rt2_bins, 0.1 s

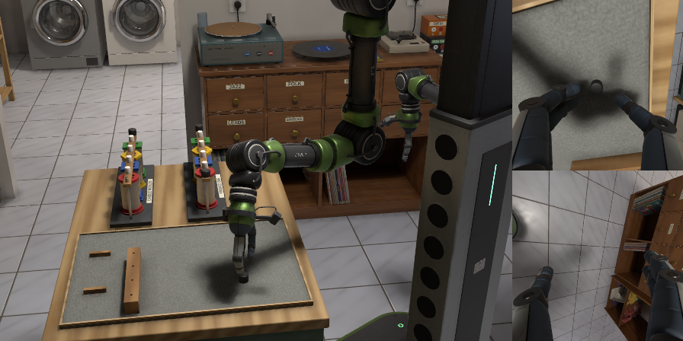R 384 -303 820, 50 -13 -86, 83 -22 51, 126, tips 0 -75 146, 12 74 147, -12 74 147. L 45 600 884, 0 0 -100, -67 74 0, 49, tips 0 34 145, 12 -33 147, -12 -33 147. Base. Camera -963 1337 1717, 71 -55 -44, -62 -79 -1

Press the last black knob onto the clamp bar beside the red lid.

0 128 128 128 128 128 128 0 128 128 128 128 128 128 128 128 128 128 128 128 127 128 128 156 128 128 128 128 128 128 128 128 128 128 128 128
